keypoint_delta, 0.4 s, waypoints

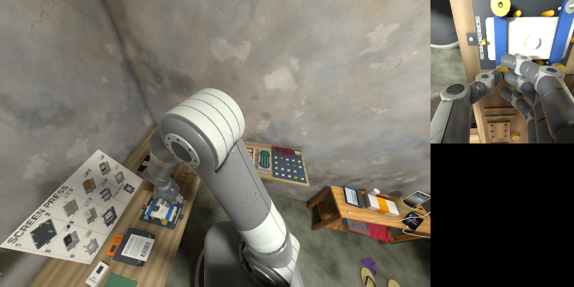R -225 749 285, -4 100 1, -96 -4 29, 3, tips 0 -12 175, 30 6 177, 0 14 179, -30 7 176. Base. Camera 830, 0 74 67, 100 0 0

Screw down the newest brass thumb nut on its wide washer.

R498500498489500496519501517t500506497i500500500m500494498r500500500 B500500500
